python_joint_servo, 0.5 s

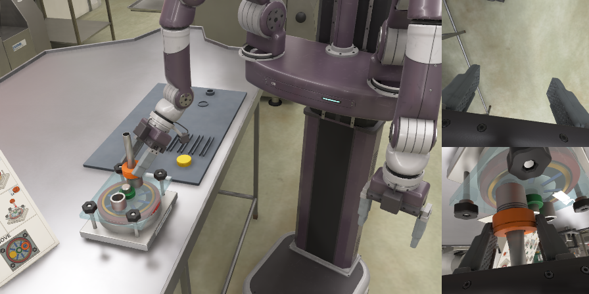R joints 17 26 59 91 0 -42 0, 481 -320 947, 68 -21 -70, 30 96 0, 55. L joints 21 26 27 108 0 19 -21, 377 311 993, 0 0 -100, 0 100 0, 94. Torso joints 831. Base. Camera 1070 436 1630, -65 -51 -56, -60 80 -3
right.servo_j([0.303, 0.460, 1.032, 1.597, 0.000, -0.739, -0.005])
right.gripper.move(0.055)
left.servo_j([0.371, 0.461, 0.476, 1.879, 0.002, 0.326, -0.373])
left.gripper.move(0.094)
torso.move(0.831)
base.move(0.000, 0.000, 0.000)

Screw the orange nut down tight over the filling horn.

right.servo_j([0.073, 0.539, 0.933, 1.564, 0.769, -0.711, -0.110])
right.gripper.move(0.045)
left.servo_j([0.369, 0.460, 0.476, 1.880, 0.001, 0.326, -0.370])
